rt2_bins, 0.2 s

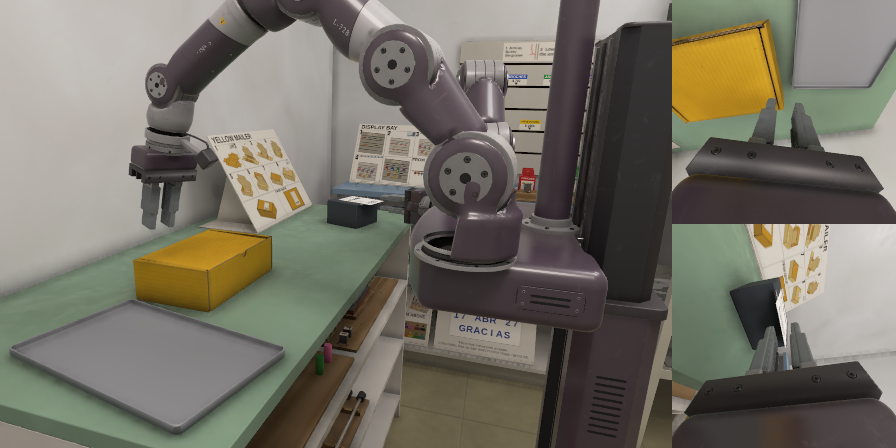R 328 -547 880, 95 -30 -3, 3 0 100, 21. L 569 153 962, 21 -1 -98, 35 94 6, 24. Base. Camera 33 815 1161, 30 -92 -24, -95 -32 2

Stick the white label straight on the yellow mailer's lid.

0 146 122 127 127 124 127 198 128 128 128 128 128 128 189 128 128 128
